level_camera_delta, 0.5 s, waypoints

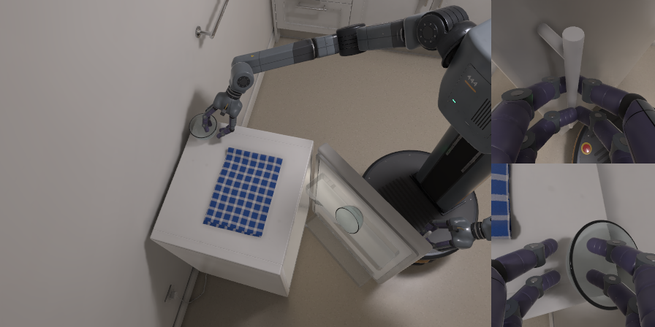R -308 1351 778, -54 76 -37, -84 -41 36, 33, tips 22 -27 176, 22 26 176, -22 26 176, -22 -26 176. L 478 1532 346, -75 66 5, 6 0 100, 0, tips 23 3 174, 22 -3 175, -22 -2 172, -22 9 177. Camera 1741, -12 90 41, 99 13 0

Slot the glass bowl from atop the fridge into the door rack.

R499508500500500500501t500500500i500500500m500500500r500500500 L501500497500500502500t499477486i500535476m500533479r500459474
